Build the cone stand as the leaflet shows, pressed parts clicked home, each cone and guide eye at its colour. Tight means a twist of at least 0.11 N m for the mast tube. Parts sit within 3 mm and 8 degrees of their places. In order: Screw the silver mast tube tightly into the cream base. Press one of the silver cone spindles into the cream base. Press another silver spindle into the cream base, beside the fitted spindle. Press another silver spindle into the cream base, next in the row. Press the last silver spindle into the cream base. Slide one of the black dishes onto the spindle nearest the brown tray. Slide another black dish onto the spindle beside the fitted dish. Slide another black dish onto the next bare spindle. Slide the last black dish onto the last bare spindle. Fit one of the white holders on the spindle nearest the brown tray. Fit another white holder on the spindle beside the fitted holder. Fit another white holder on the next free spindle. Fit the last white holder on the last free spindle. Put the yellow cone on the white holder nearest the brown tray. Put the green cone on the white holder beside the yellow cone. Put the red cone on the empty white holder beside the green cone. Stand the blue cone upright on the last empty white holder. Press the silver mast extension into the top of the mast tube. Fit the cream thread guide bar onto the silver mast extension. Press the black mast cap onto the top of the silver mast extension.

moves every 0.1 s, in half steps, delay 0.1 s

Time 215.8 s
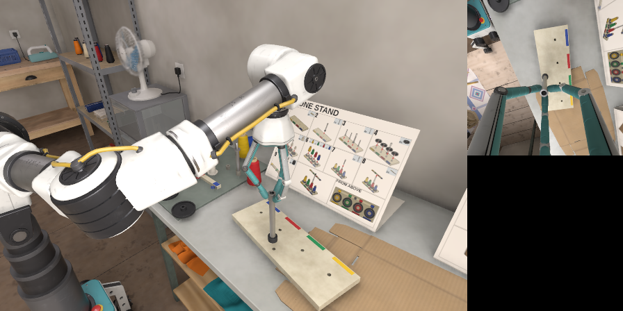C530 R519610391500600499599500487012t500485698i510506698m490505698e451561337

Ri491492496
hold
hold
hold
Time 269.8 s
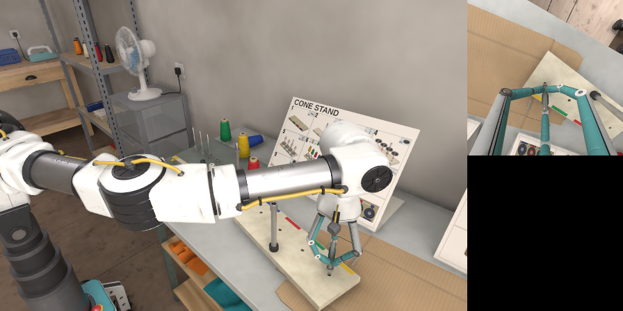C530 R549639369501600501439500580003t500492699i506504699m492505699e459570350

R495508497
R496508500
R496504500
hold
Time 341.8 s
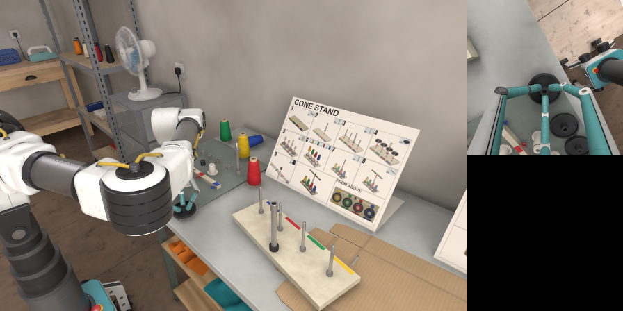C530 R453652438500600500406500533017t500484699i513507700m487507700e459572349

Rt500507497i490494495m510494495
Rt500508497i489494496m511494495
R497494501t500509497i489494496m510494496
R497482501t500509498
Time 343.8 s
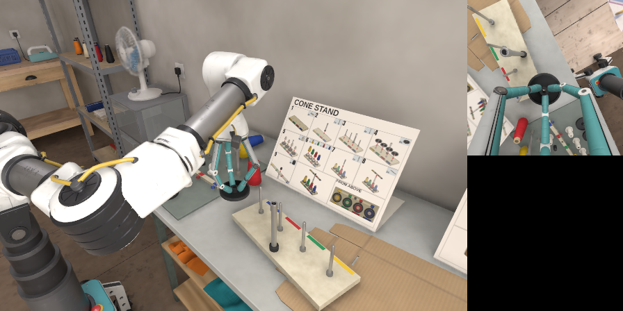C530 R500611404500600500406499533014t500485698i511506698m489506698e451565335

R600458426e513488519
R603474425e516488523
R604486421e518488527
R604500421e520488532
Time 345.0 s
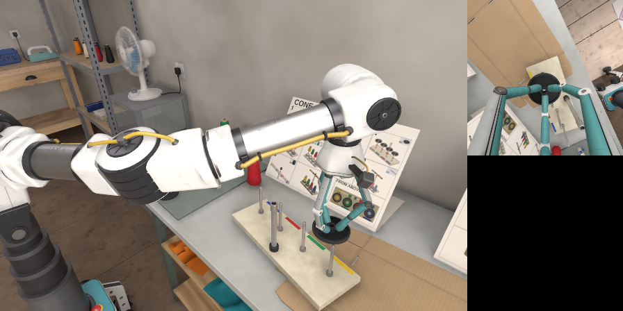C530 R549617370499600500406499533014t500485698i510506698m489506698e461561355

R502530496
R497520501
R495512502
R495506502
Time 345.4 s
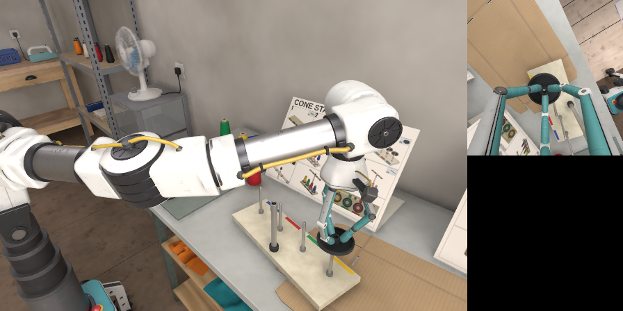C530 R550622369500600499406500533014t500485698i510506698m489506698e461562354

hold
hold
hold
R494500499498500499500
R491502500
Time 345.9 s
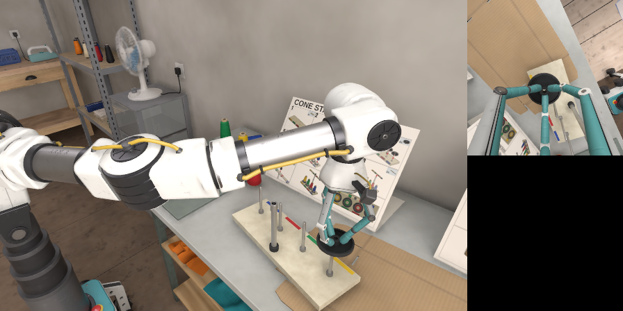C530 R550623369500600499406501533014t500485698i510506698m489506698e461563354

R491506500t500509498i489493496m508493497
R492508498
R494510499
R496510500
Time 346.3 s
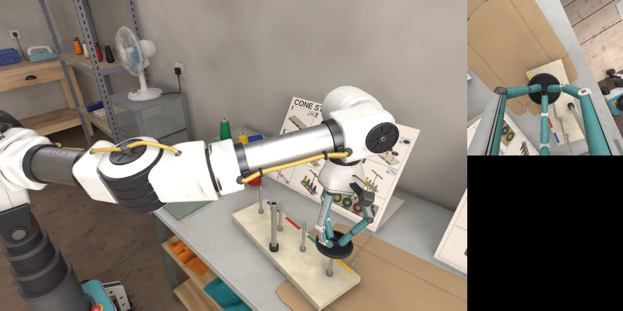C530 R549625369501600498406501533014t500485699i510506698m488506699e460564353

R496506500
R496502500t500509497i491493496
hold
hold
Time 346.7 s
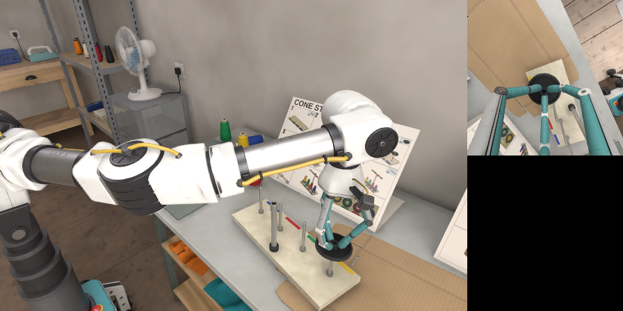C530 R549626369501600498406501533014t500485699i509506698m488506699e460564352

R496510500i492492496m510494496
R496524500
R496542500
R496552500
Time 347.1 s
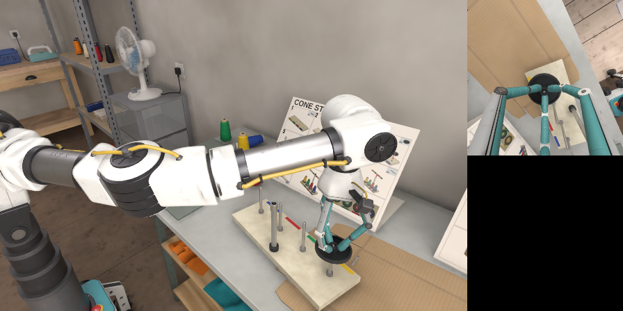C530 R549629369500600498406501533014t500485698i510506698m488506699e460565352

R494560499
R496562500
R496556500
R496546500
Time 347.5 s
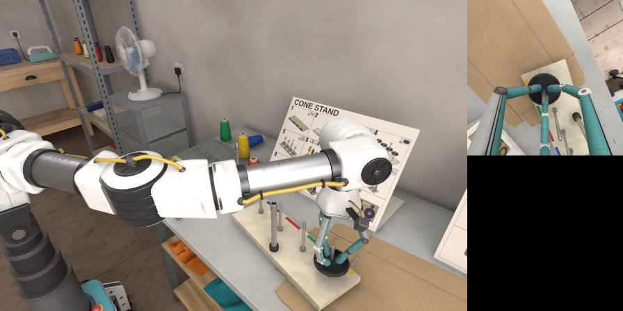C530 R549640369500600498406501533014t500485698i510506698m489506699e460569351

R496532500
R494522499
hold
R496502500
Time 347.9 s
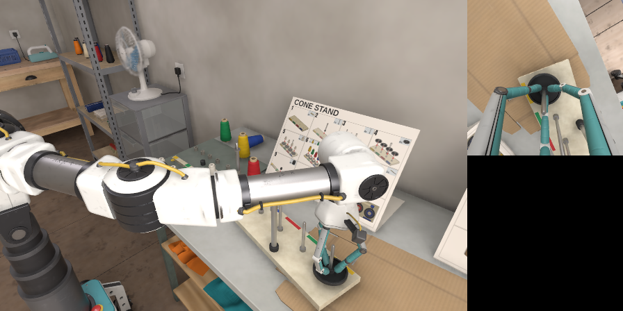C530 R549646369500600498406501533014t500485698i510506698m489506699e460572351

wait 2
R496498500
hold
Rt500505498i495496498m504497498
Rt500501500i500500501m500500501
Rt500499500i501500500m499500500
R496498500t500498500i502501500m499501500
Rt500498500m498501499
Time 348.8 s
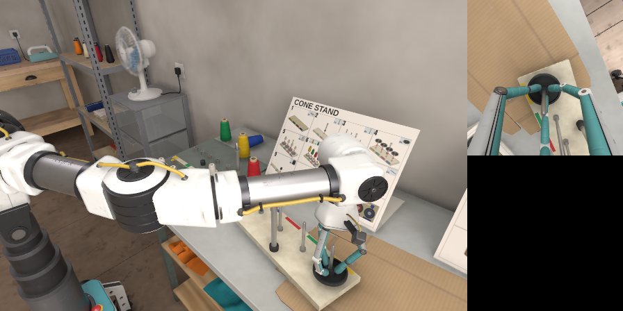C530 R549646369501600498406501533017t500483699i511507699m487507699e460572351

Rt500497500i502501500m498501500
Rt500493500i508504500m492504500
Rt500494501i509504501m493504501
Rt500496501i507504501
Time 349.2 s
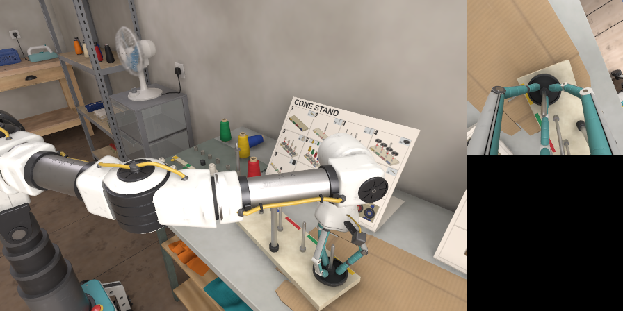C530 R549646369501600498406501533024t500479699i515509699m484509699e460572351

hold
R496488500t500499500m498501500
R496472500
R496444500i501500500m499501500
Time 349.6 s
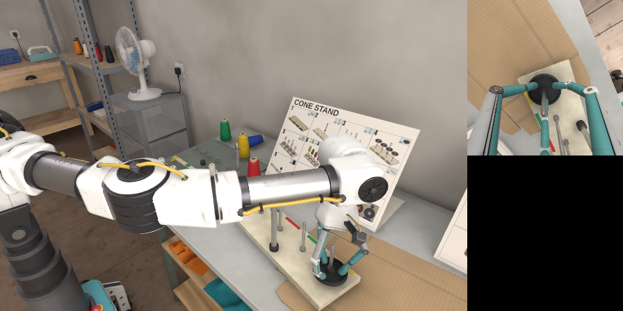C530 R549646369500600498406501533036t500475699i521512700m479512699e460572351

R495414502
R495390502
R492376503
R481380511
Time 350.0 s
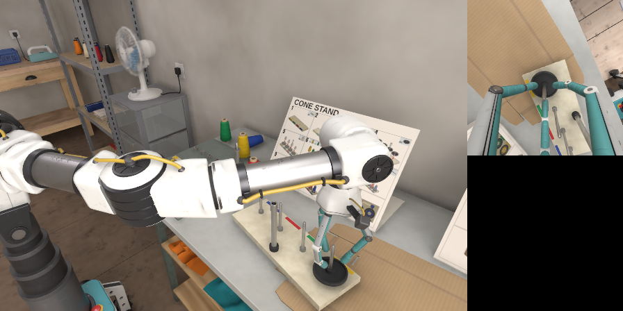C530 R549634369501600498406501533038t500475699i522513700m478513699e460568351

R465394527
R441414545497502501500
R421430562497504501500
R405446574499506502500
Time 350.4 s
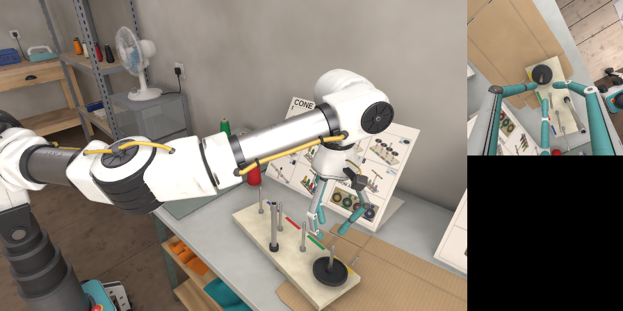C530 R545616373501600498406501533038t500475699i522512700m478513699e459562350

R396458583502508501500
R390470585
R389482589501506503500
R389494589501506503500
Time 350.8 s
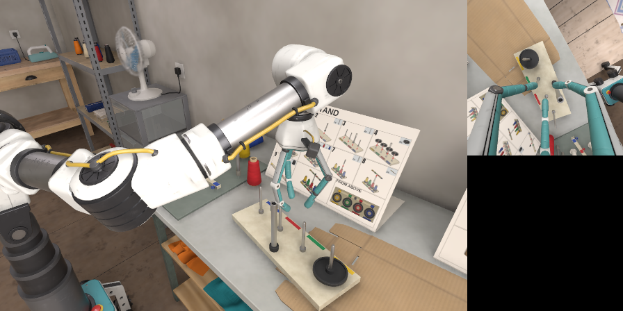C530 R528608386502600498407502537038t500475699i522512700m478513699e455563342

R389506589501508503500
R389518589503508504500
R390526587503508504500e497504492
R391534588503506504500e501502498
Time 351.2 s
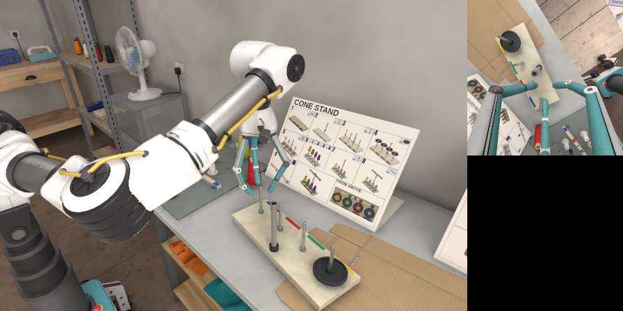C530 R510608401502600497409503540038t500475699i522512700m478513699e453565339

R391538588503506504500
R392542586503506504500
R395540585502506501500
R395540585502506501500
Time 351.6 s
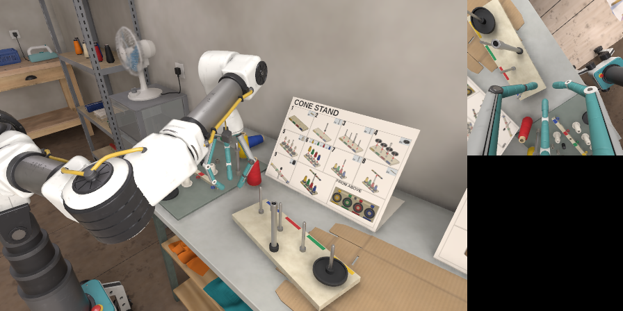C530 R492615415501600498410502544038t500475699i522512700m478513699e454565340

R393540584502506501500
R393540584501506503500
R393540584501506503500e525500545
R395540585502506501500
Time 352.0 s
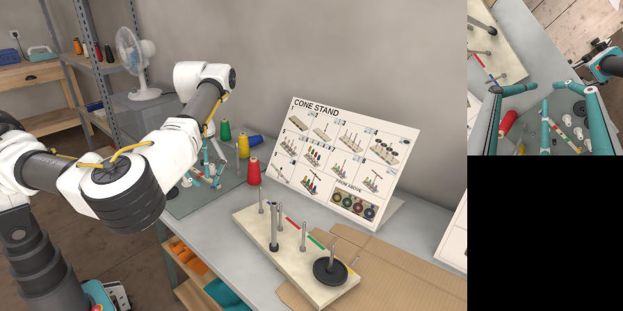C530 R472623432501600498412502548038t500475699i522512700m478513699e458566348

R395540585502506501500
R395540585502506501500
R394540582502506501500
R398540579502506501500
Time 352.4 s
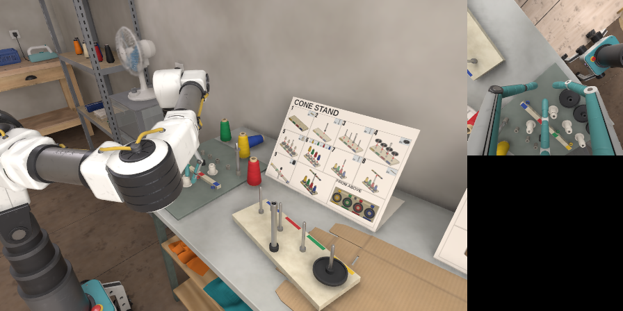C530 R456630444501600499414501551038t500475699i522512700m478513699e463566358

R405538572502506501500e522508584
R425540559501506503500
R447544541
R469546523502502501500
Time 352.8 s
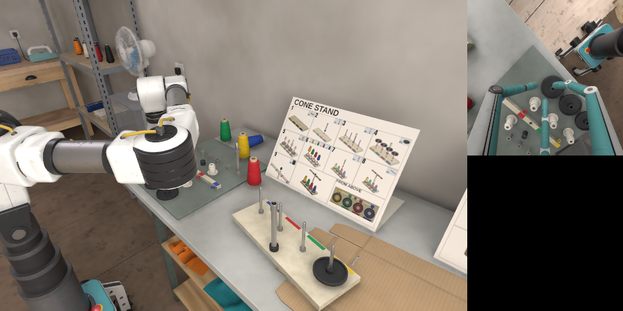C530 R440637457501600499416501554038t500475699i522512700m478513699e467568374

R485540508
R495528502
R497518501
R497510501
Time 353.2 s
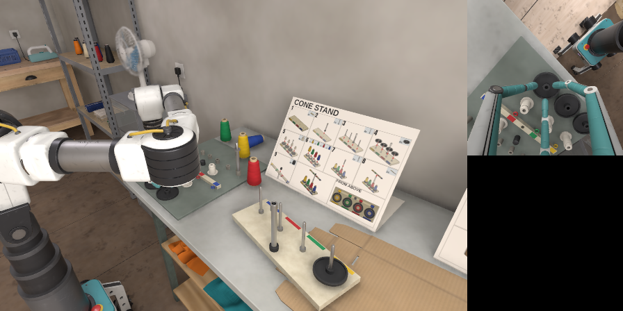C530 R437644460500600500416500554038t500475699i522512700m478513699e468571378

hold
hold
hold
R495510502
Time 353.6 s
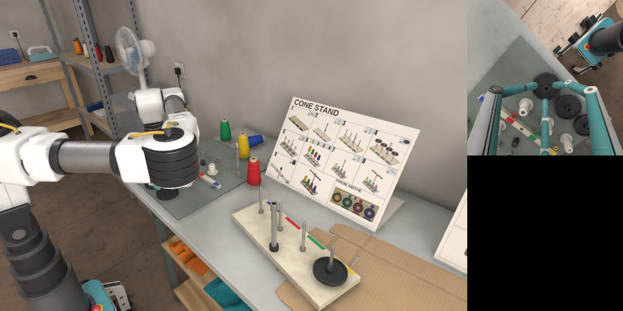C530 R437646460500600500416500554038t500475699i522512700m478513699e468572378

R491522505
R491534505
R492534503
R495524502
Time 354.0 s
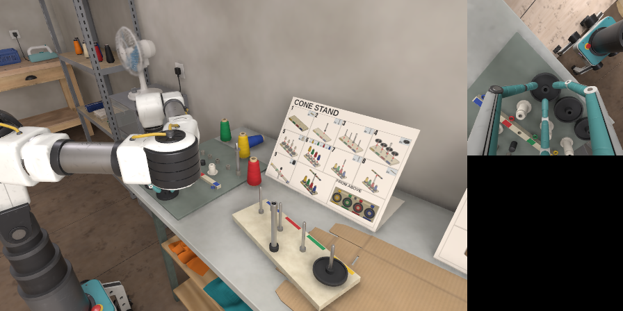C530 R436650461500600500416500554038t500475699i522512700m478513699e468573378

hold
hold
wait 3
Rt500505500i495497500m505497500
Rt500511500i490494500m509495500
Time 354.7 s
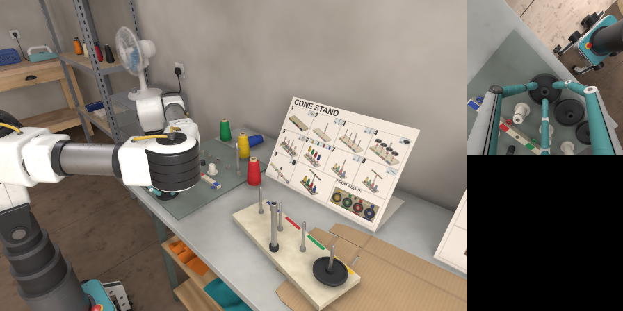C530 R436652461500600500416500554038t500475699i522512700m478513699e468575379

Rt500511500i490494500m510494500
Rt500503499i495497498m505497498
Rt500501500i498499500m501499500
Rt500503499i496498499m504498499
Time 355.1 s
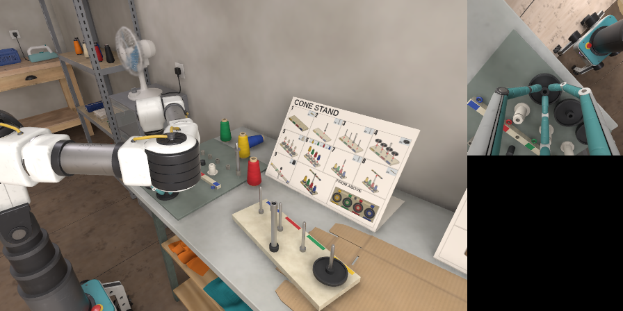C530 R436652461500600500416500554018t500484699i513507699m487508699e468575379

Rt500508498i491495497m509495497
Rt500511497i486492495m514492495
R497488501t500509497i488493495m512493495
R498474499t500507498i491494497m509494497
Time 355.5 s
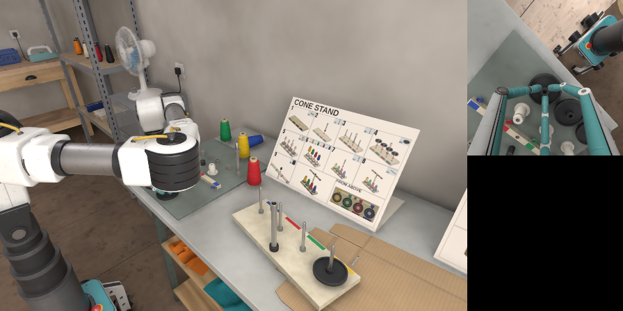C530 R436652461500600500416500554014t500486699i511507699m488507699e468575379

R499458497
R505446494
R518438486e496472467
R535438473500498500500
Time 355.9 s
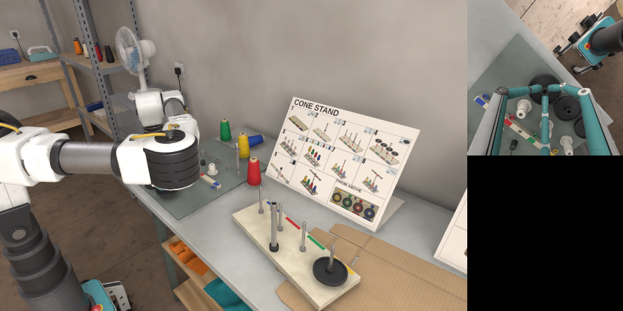C530 R437646460500600500416500554014t500486699i511507699m488507699e468571377

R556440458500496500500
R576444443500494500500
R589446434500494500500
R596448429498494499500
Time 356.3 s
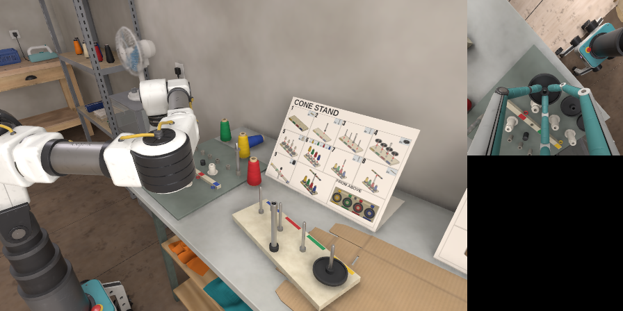C530 R445637454500600500415500553014t500486699i511507699m488507699e466568368

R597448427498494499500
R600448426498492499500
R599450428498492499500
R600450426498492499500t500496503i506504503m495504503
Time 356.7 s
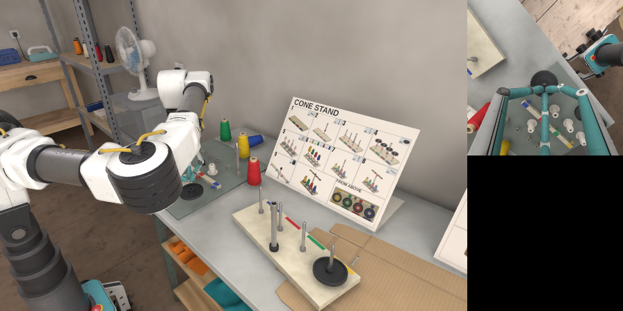C530 R465627440500600500413500549000t500492697i505502697m494502697e460567351

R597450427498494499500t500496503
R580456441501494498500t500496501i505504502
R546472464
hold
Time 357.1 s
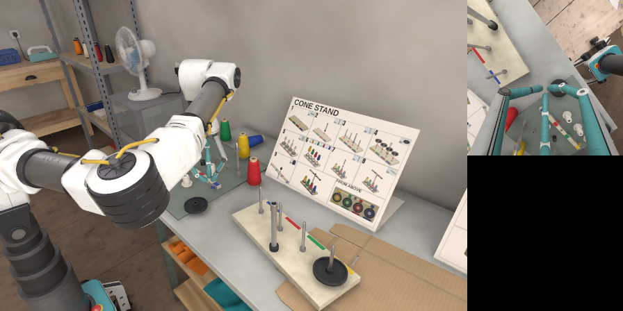C530 R481620429499600500411499545011t500487699i511506700m490506700e457566345

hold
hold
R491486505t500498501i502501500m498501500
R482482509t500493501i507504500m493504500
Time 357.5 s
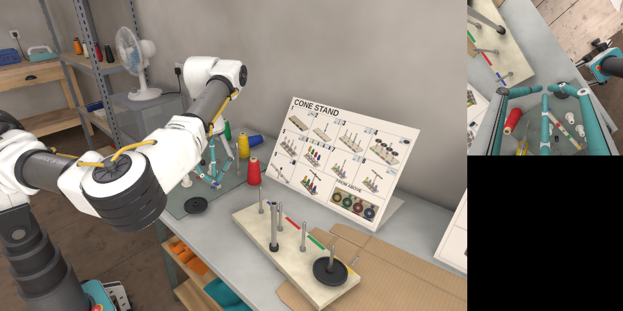C530 R482619428500600500411500545012t500487699i511506700m489506700e457566345

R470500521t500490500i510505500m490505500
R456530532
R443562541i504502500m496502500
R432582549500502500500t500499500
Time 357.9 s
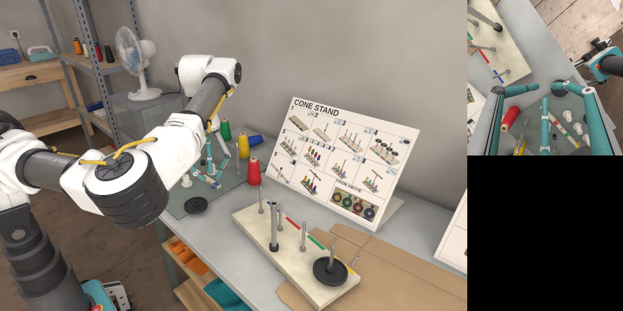C530 R478619431500600500411500545032t500477699i520511700m480511700e458566347

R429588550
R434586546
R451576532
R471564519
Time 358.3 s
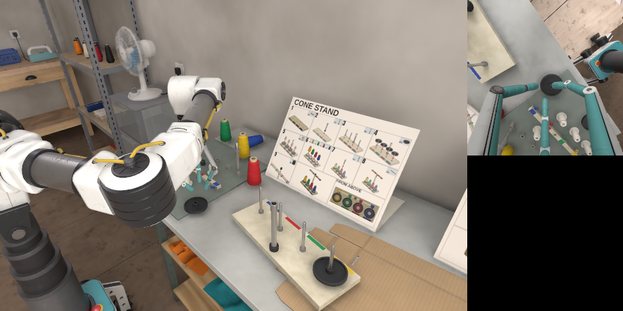C530 R467634439500600500411501546034t500477699i521512700m479512700e460570351

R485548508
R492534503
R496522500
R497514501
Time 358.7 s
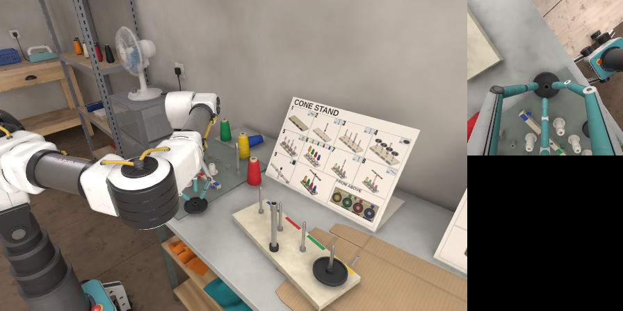C530 R464644441500600500411500546034t500477699i521512700m479512700e461573353

hold
hold
hold
hold
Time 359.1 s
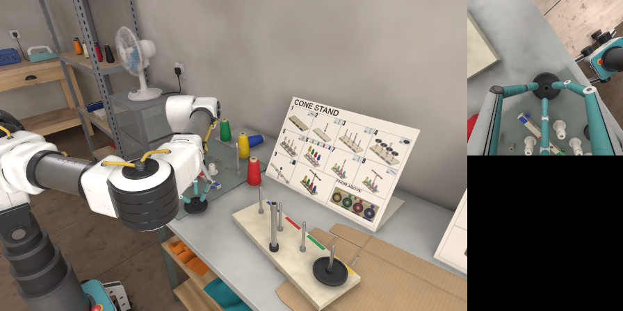C530 R464646441500600500411500546034t500477699i521512700m479512700e461574353

hold
R498498499
hold
hold
R496498498
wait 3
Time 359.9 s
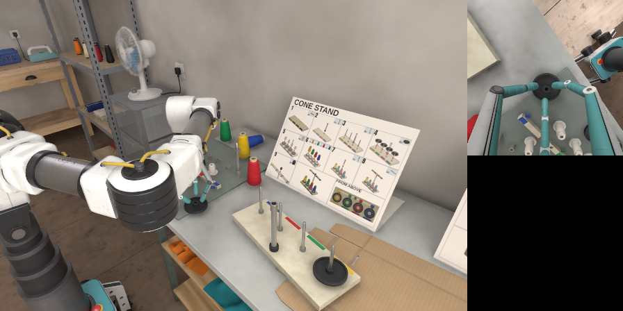C530 R464646441500600500411500546034t500477699i521512700m479512700e461574353

R494510504
R490522506e501500503
R490532506
R494532504
R495522502
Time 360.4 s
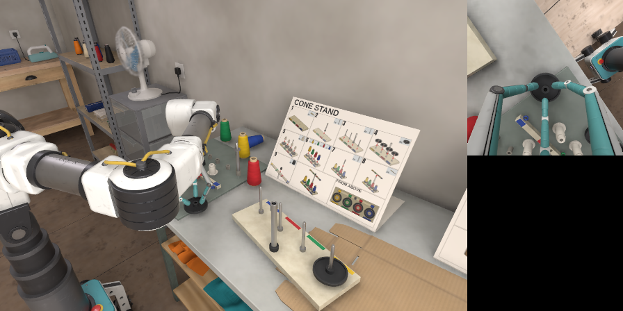C530 R463649442500600500411500546034t500477699i521512700m479512700e461574353

R496512500
hold
hold
hold
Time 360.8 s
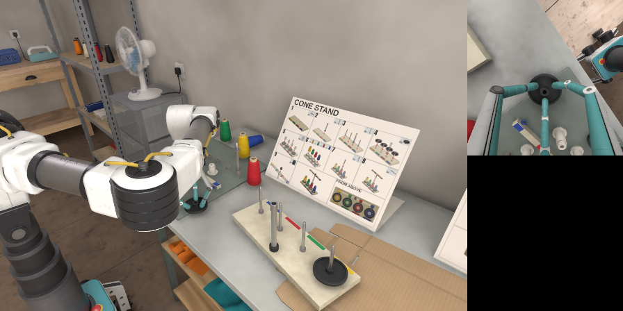C530 R463653442500600500411500546034t500477699i521512700m479512700e461574354

Rt500502500i497499500m503499500
Rt500508500i492496500m508496500
Rt500501499i497499499m503499499
Rt500506498i492496497m508495497
Rt500510497i488493495m512493495
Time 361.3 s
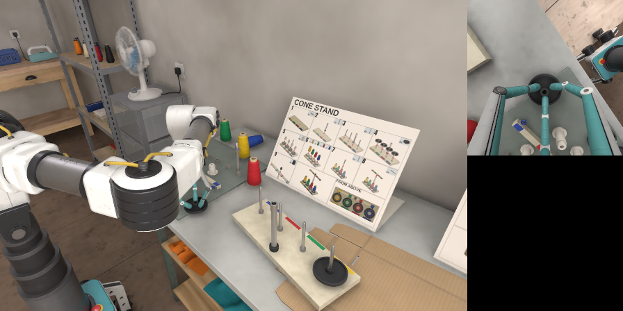C530 R462653442500600500411500546023t500482699i515509699m485509700e461574353

Rt500512498i486492496m514492496
Rt500509498i490494497
hold
R498494499
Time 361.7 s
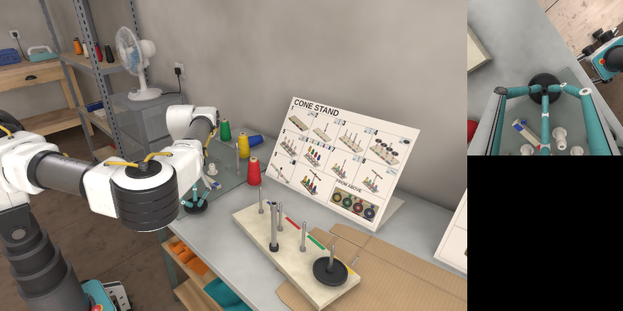C530 R462653442500600500411500546014t500485698i511507698m489507698e461574353

R498482499i491493496
R501466498
R508450493
R520440485
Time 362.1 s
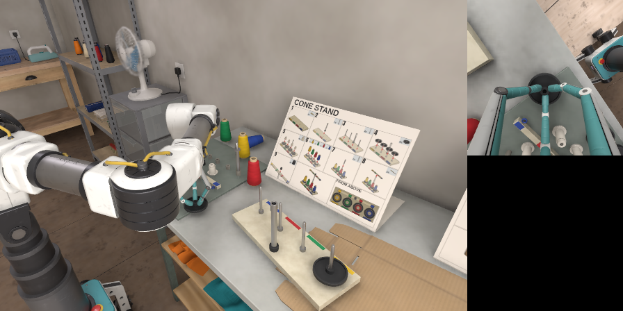C530 R463650442500600500411500546014t500485698i511507698m490507698e461574353

R542432469500498500500
R560430453
R577428442498496499500m509493496
R586426437498496499500
